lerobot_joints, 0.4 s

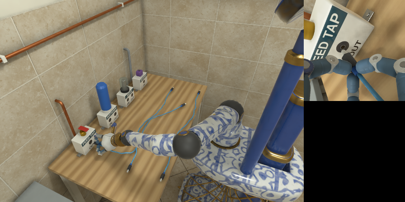R joints -75 76 -62 100 145 17 105, 665 259 57, 82 1 -57, -57 1 -82, 9, tips 0 -13 131, 12 5 132, -12 5 132. Torso joints 527. Camera 81 756 907, 35 -70 -63, -91 -42 -3
{"j1.pos": -75.2, "j2.pos": 75.9, "j3.pos": -62.2, "j4.pos": 99.7, "j5.pos": 144.6, "j6.pos": 16.9, "j7.pos": 105.3, "grip.pos": 7, "thumb_x.pos": 0.0, "thumb_y.pos": -12.8, "thumb_z.pos": 131.3, "index_x.pos": 11.7, "index_y.pos": 4.7, "index_z.pos": 131.9, "middle_x.pos": -11.8, "middle_y.pos": 4.6, "middle_z.pos": 132.0, "t1.pos": 527.3}

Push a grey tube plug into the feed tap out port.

{"j1.pos": -74.2, "j2.pos": 75.4, "j3.pos": -61.6, "j4.pos": 99.1, "j5.pos": 143.6, "j6.pos": 17.0, "j7.pos": 105.1, "grip.pos": 0, "thumb_x.pos": 0.0, "thumb_y.pos": -11.3, "thumb_z.pos": 130.6, "index_x.pos": 6.5, "index_y.pos": 3.0, "index_z.pos": 128.8, "middle_x.pos": -5.8, "middle_y.pos": 2.6, "middle_z.pos": 128.0, "t1.pos": 527.3}
